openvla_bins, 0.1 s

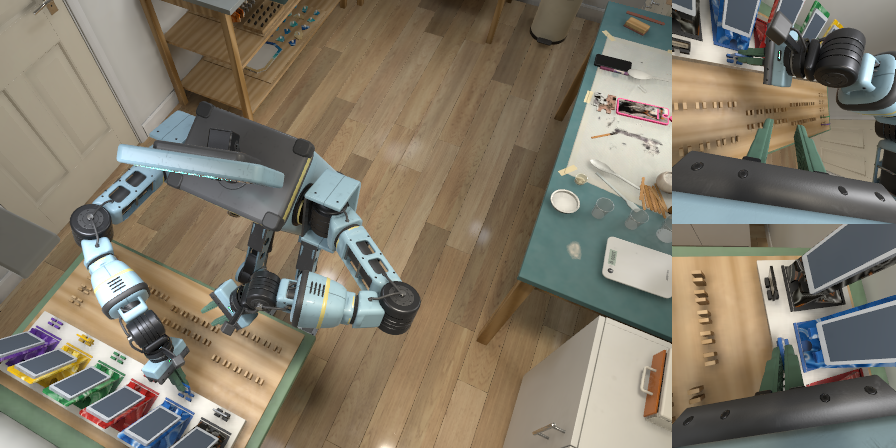R -405 423 1295, 26 82 51, -41 58 -71, 4. L -311 228 1231, -71 37 59, -57 -81 -18, 30. Base. Camera 1417, -1 -51 -86

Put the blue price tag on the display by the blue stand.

128 131 130 127 128 130 0 128 128 128 128 128 128 71 128 128 128
